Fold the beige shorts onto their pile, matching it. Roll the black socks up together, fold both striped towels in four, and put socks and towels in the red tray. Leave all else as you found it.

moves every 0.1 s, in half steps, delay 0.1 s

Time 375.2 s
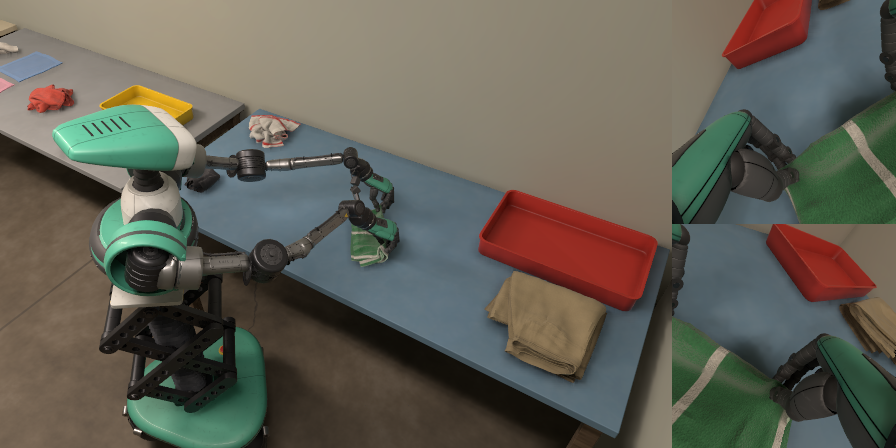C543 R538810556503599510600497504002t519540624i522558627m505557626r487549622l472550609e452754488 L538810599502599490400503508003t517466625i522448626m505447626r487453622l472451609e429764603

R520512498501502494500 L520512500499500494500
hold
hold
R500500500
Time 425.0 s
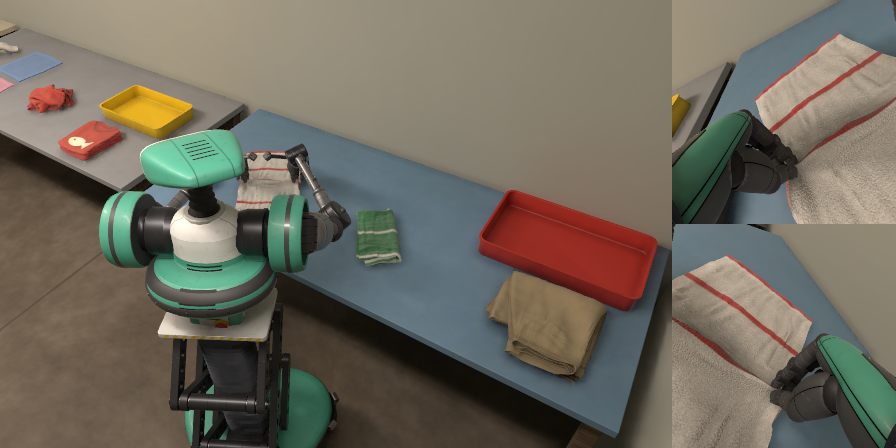C543 R459811649494600504499496600000t516537624i521551626m505552625r487547622l472549609e494773544 L411811651508600503490504401000t516461625i522449626m503447626r488453622l472451609e360776553

R500468498 L499468496504500499500
R499480496 L500478498
L500492498
hold
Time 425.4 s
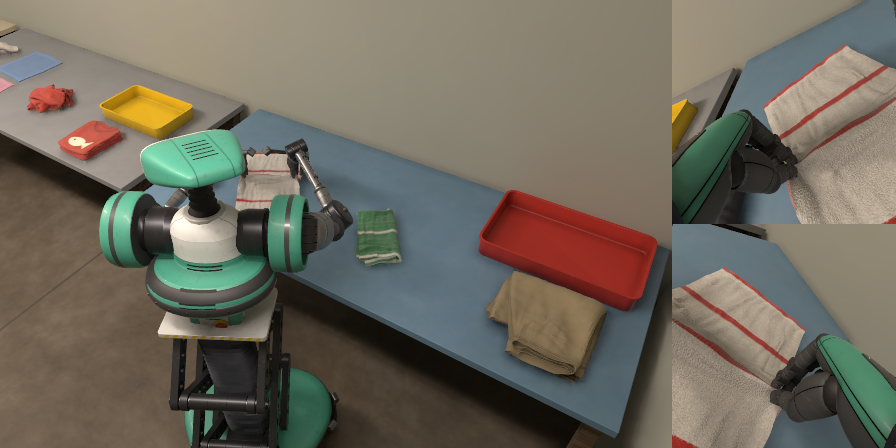C543 R459806648493600505500495600000t516537624i521551626m505552625r487547622l472549609e495772544 L410806651508600505490506401000t516461625i522449626m503447626r488453622l472451609e359776554

R500500500
hold
R500494500502500500500 L500494498e493494503
R500472498504500501500 L499472496504500499500e483490507
R499450496508498500500 L499450496506500499500e481490506
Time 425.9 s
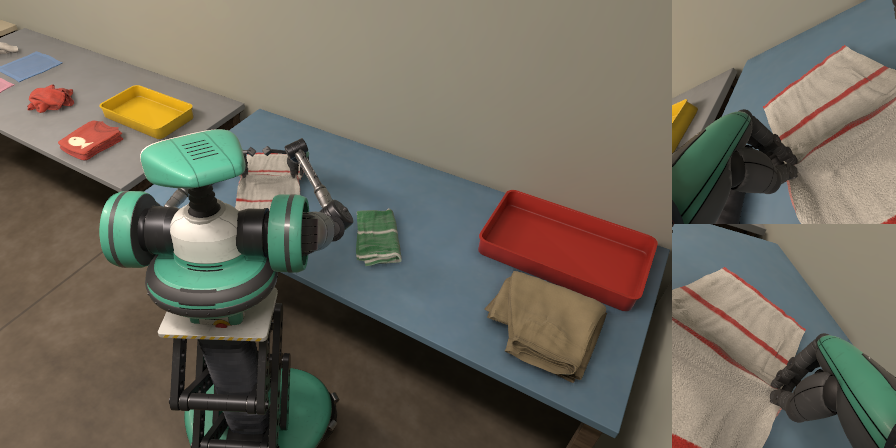C543 R459806649493600505500495600000t516537624i521551626m505552625r487547622l472549609e496772544 L411806651508600505490505401000t516461625i522449626m503447626r488453622l472451609e359776554

R499438492508498500500 L499438492508500499500e482492503
R500438490508498500500 L500438490508502499500
R500438490509498502500 L498438490508502499500
R500440488509498502500 L498440488508502499500
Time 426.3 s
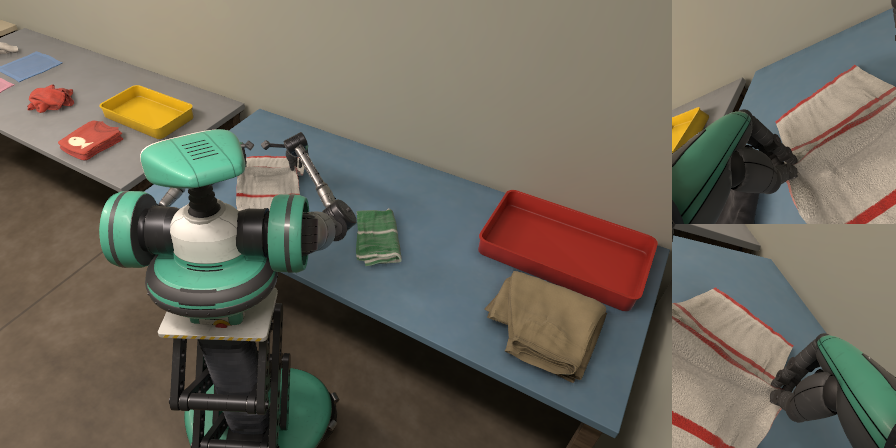C543 R459795648493599510499490599000t516538624i521551626m505552625r487547622l472549609e498771544 L411795650509599510490511401000t516461625i522449626m503447626r488453622l472451609e355774555

R499442486509498502500 L499440486507500497500
R499442486508500500500 L499442484507500497500
R501442484508500500500 L499442484510500498500
R499440482508500500500 L499440482510500498500
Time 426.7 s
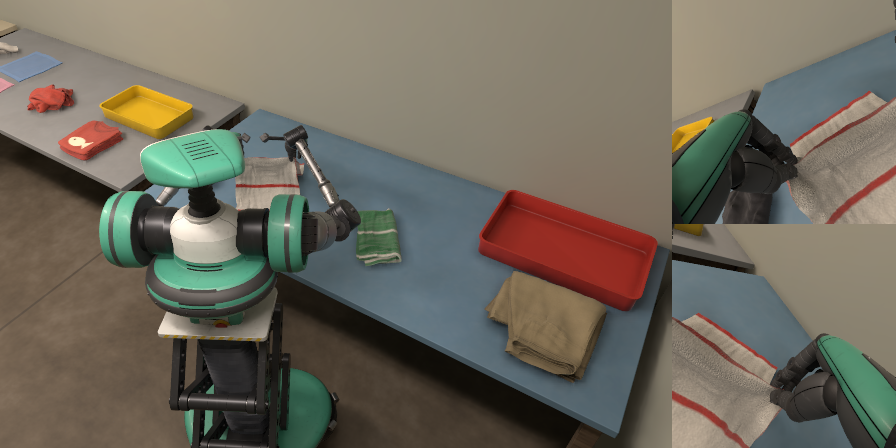C543 R459783645491598517498483599000t516538624i522551626m505552625r487547622l472549609e501771543 L410783647511598515489516402000t516461625i522449626m503447626r488453622l472451609e353773555

R498440478508500500500 L500440478510500498500
R499438476510500500500 L499438476510500498500
R499438472510500500500 L499440472510500500500
R498442468510498500500 L498442468510500500500
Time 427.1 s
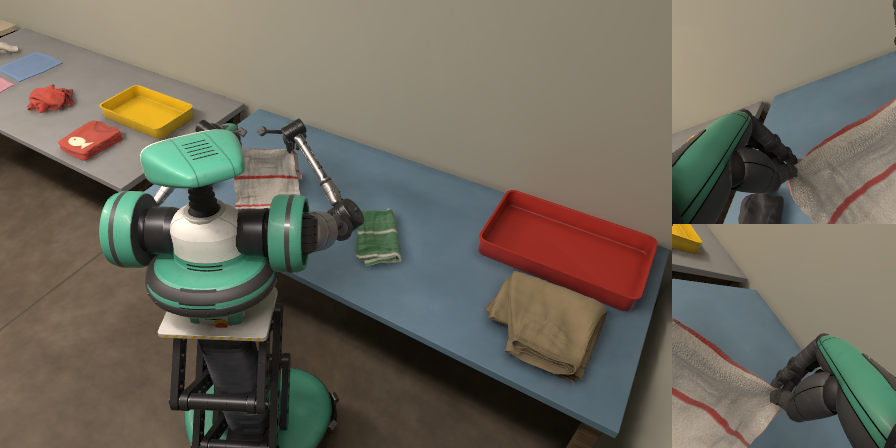C543 R459771641491597523498477597000t516538624i522552626m505552625r487547622l472549609e504769542 L410771644512597522489524403000t516461625i522449626m503446626r488453622l472451609e351773555

R498448466510500500500e521494492 L500448465508500499500
R499452464510500500500 L499452464508500499500
R499458462508500500500 L499458462510500498500
R498464460508498500500 L496464458510500498500
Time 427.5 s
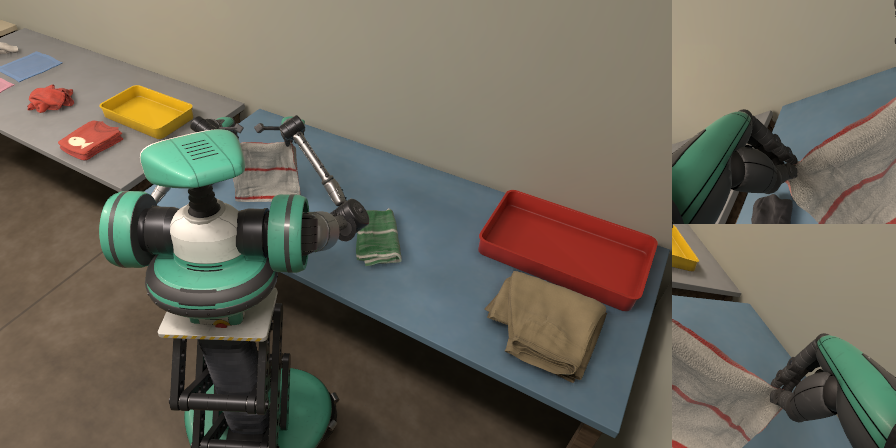C543 R458760635491595530498470595000t516538624i522552626m505552625r487547622l472549609e508769541 L410760637512595529489530405000t516460625i522449626m503446626r488453622l472451609e349772555

R497470454508500500500 L497470454508500499500
R497472450508500500500 L499472449508500499500e480504492
R497476443508500500500 L497476443508502500500
R499478439508500500500 L497480440508500500500e470500489
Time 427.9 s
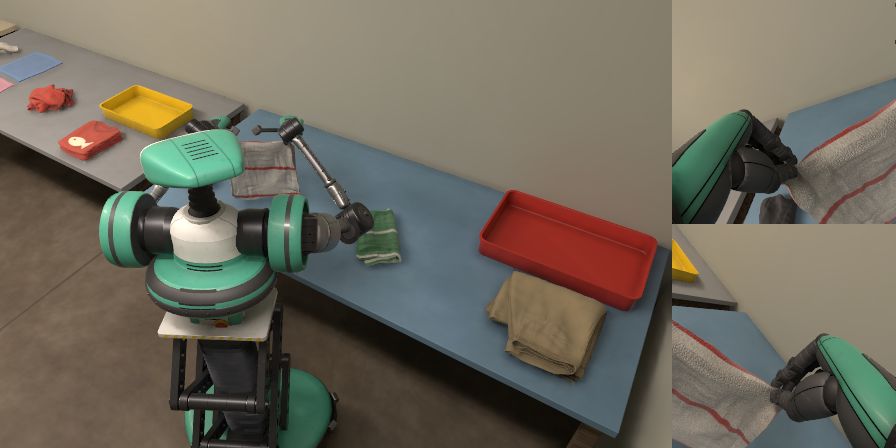C543 R458754626491593536498464593000t516538624i522552626m505552625r487547622l472549609e511770538 L410754628513593535490536407000t516460625i522449626m503446626r488453622l472451609e346773553

R498482435508500500500 L496482436508500499500e473502489
R497486440506500501500 L497486440506500499500e479506488
R496494460 L498494460e490506492
R499496486 L501496484500500500500
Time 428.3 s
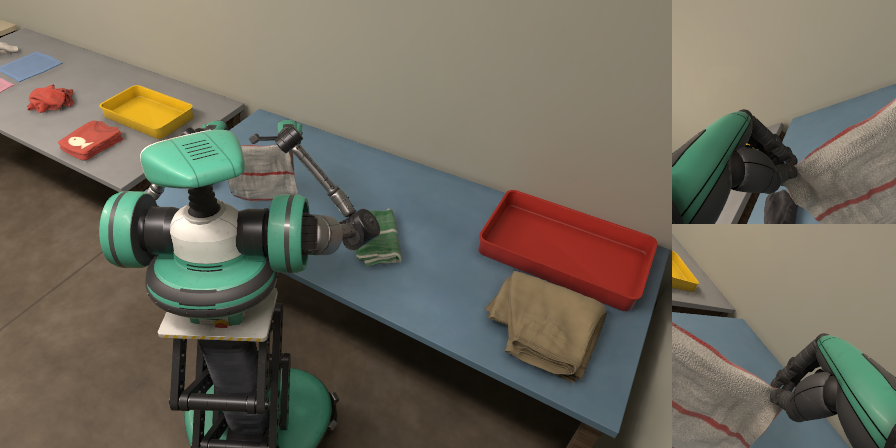C543 R457750614490591541498458591000t516538624i522552626m505552625r487547622l472549609e515772532 L409750616513590541490542410000t516460625i522449626m503446626r488453622l472451609e341774550

hold
R500500502
hold
hold
